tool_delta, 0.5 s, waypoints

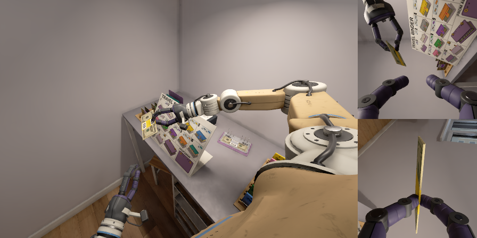R -100 365 438, -94 35 2, -35 -93 -9, 0, tips 0 -4 145, 0 8 146. L -151 440 250, 15 0 99, 0 100 0, 24, tips 0 21 146, 0 -20 147. Base. Head -40 39. Camera 669, 0 63 78, 100 0 0

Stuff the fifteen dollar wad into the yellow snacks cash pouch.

R502501499t500530479i500457465 L501499499500500500499t500500500i500500500 B414500501 E501500
